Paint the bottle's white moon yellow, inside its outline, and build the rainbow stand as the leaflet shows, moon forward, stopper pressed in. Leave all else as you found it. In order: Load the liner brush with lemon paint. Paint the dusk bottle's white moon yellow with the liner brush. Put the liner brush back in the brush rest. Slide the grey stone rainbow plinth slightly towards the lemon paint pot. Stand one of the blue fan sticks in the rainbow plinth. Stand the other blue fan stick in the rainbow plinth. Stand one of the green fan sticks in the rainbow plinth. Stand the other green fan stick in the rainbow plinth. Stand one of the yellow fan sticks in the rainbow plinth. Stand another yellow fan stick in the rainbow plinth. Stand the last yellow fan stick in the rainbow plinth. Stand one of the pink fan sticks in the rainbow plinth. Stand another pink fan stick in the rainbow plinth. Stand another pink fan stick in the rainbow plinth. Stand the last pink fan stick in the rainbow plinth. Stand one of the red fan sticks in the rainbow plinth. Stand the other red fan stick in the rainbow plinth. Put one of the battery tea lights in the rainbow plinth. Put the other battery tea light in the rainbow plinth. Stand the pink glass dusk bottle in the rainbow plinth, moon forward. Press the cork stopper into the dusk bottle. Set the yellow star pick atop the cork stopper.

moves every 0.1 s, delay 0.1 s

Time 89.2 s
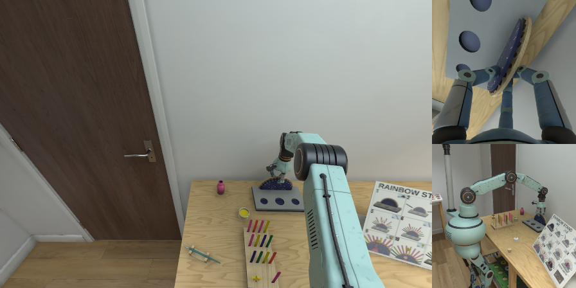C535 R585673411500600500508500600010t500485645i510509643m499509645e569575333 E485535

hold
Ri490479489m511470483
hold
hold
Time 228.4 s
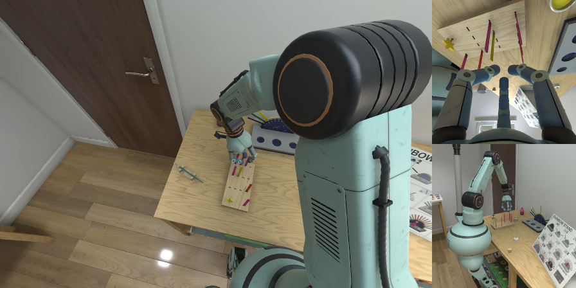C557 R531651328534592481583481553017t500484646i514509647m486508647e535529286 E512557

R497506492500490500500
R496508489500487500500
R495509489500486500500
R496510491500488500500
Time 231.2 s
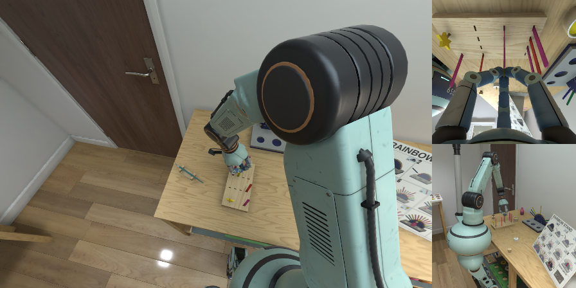C557 R529659322538592490566481572000t500491646i507505647m494504646e531530285 E512557

R501484499
R500490500
Rm502499499
hold
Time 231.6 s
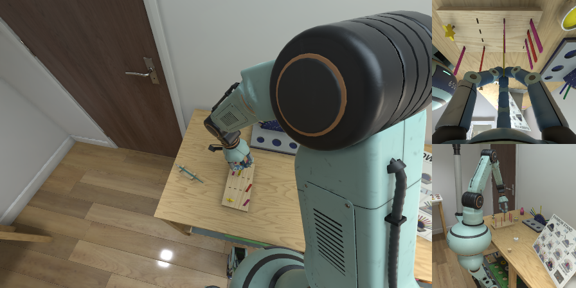C557 R529652322537592491566481573000t500491646i507504647m493503646e532526281 E512557

hold
hold
hold
hold
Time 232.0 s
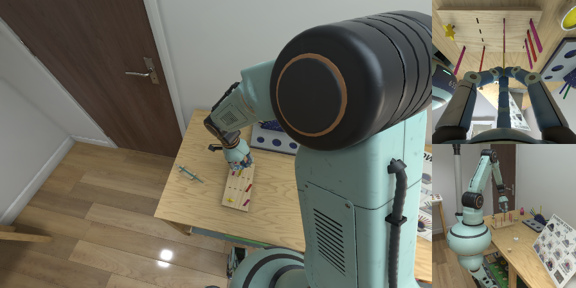C557 R529652322538592490566481573000t500491646i507504647m493503646e532526281 E512557

hold
hold
hold
R512497502500500502500
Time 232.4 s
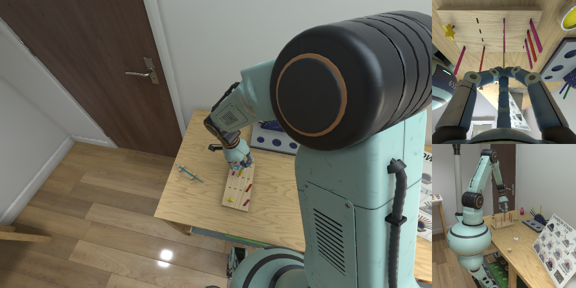C557 R529652322538592490566481573000t500491646i507504647m493503646e532526281 E512557

R525494506501500505500
R538491510502500507500
R548489513502500509500i499497499
R552490517502500511500
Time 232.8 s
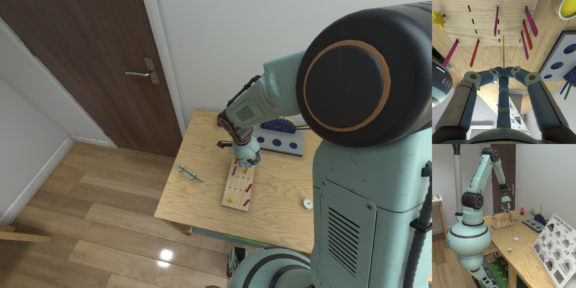C557 R539650325532595492567484573000t500491646i507504647m494503646e540523280 E512557

R555491521502499511500
R555493525503499511500
R554495527503500512500
R551497528503499512500
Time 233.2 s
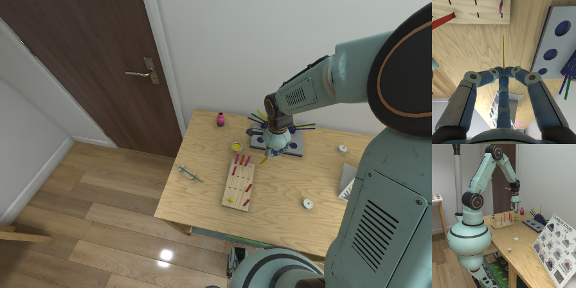C557 R561646334515599495569494572000t500491646i507504647m494503646e555520278 E512557

R551499530503499512500
R551500532503499511500
R549501533504499511500
R549502534504500512500
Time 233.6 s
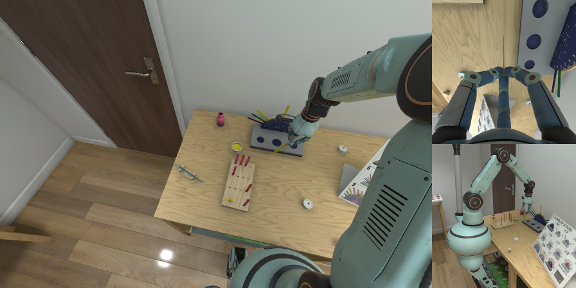C557 R582646347496600499569504573000t500491646i507504647m494503646e570526284 E512557

R548502534503500512500
R548502534503499512500
R548502535504499513500
R546502533504500512500
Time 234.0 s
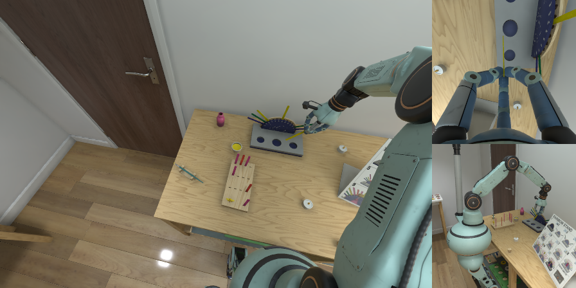C557 R603646362478597503566513574000t500491646i507504647m494503646e585539293 E512557

R542502530503500511500
R531502522503500508500
R521502515502500505500
R510500507
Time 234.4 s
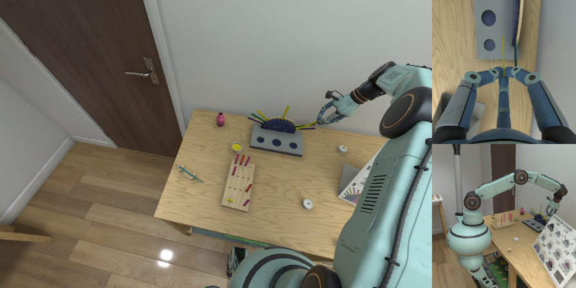C557 R620647375462592507563521575000t500491646i507504647m494503646e600562300 E512557

R503500502501500501500
hold
hold
hold
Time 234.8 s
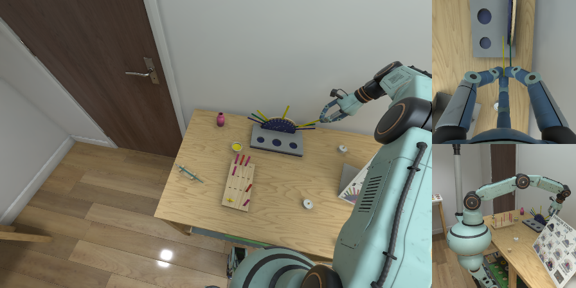C557 R623647377460591508563521575000t500491646i507504647m494503646e603567301 E512557

hold
hold
R499500501
R498502506501501500500
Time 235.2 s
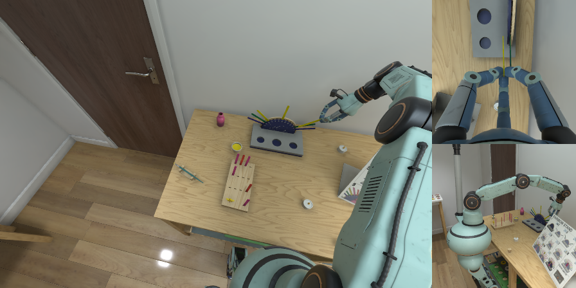C557 R623647377460591508563521575000t500491646i507504647m494503646e603567301 E512557

R496504510502502500500
R495505510
R495505508
R496504506
